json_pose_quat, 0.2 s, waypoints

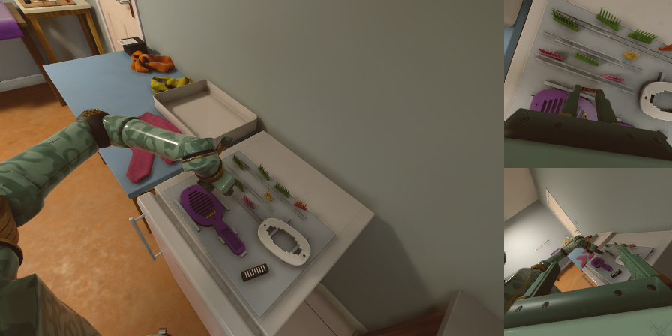R 384 -196 335, 31 95 -5, 87 -30 -39, 110. L 498 308 71, 37 11 -92, 29 -96 0, 29. Camera 300 -51 613, 42 53 -74, 84 -54 10
{"right": {"position": [0.384, -0.196, 0.335], "rotation": [0.507, -0.659, -0.302, -0.466], "gripper": 0.110}, "left": {"position": [0.498, 0.308, 0.071], "rotation": [0.030, -0.970, -0.143, -0.196], "gripper": 0.029}}

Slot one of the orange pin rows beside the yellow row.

{"right": {"position": [0.384, -0.195, 0.335], "rotation": [0.506, -0.660, -0.303, -0.466]}, "left": {"position": [0.486, 0.308, 0.073], "rotation": [-0.001, -0.981, 0.011, -0.195], "gripper": 0.021}}
